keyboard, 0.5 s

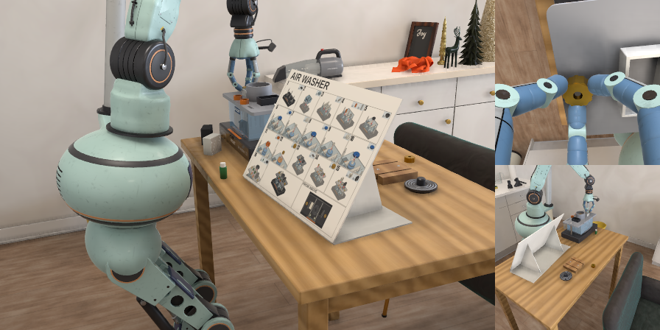R -20 332 1678, 0 100 0, -29 0 -96, 22, tips 0 -19 146, 16 10 146, -16 9 147. Base. Camera 496, -1 34 94, 100 4 0

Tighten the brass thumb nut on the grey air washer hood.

> r1 q7 z5 thumb 0 -16 6 index 18 9 8 middle -19 12 9
